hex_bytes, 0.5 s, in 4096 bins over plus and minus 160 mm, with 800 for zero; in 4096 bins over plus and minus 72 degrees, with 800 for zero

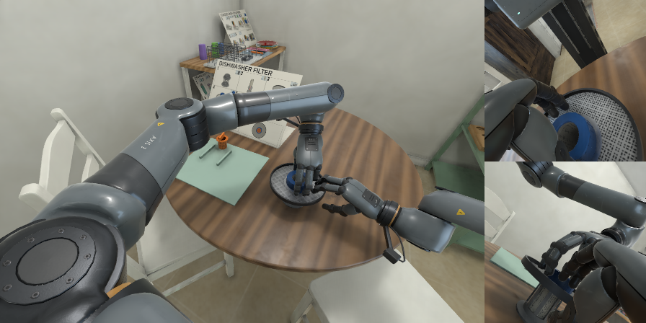R 225 448 361, -55 67 51, -49 -74 45, 42, tips 17 17 124, 26 76 125, 6 76 125, -13 40 67. L 167 432 417, 0 100 -1, 8 1 100, 79, tips 17 1 124, 28 -94 125, 6 -95 125, -13 -40 66. Base. Head 32 41. Camera 527, 0 66 75, 100 0 0

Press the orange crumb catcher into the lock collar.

7FB7FA5F28347A08618DF80080080080080080080080080080080080089786B5678007FF7262C3800800800800800800800800800800800800800800800800800
